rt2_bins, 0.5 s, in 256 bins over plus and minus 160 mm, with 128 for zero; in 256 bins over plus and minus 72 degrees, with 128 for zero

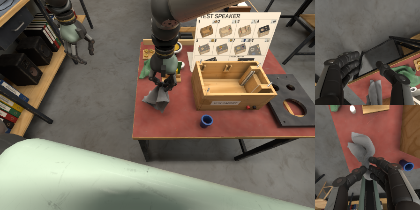R 480 81 981, 0 0 -100, 17 -98 0, 3, tips 0 -11 143, 23 12 147, 0 9 148, -23 12 146. L 548 448 1000, 0 1 -100, 94 -35 -1, 40, tips 0 30 145, 23 -28 146, 0 -28 146, -23 -28 147. Base. Camera 122 19 1404, 52 12 -85, 23 -97 0

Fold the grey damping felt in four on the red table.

0 128 128 167 128 128 128 255 128 128 128 128 128 128 128 128 128 128 128 128 128 128 128 128 128 128 174 128 128 128 128 128 128 128 128 128 128 128 128 128 128 128
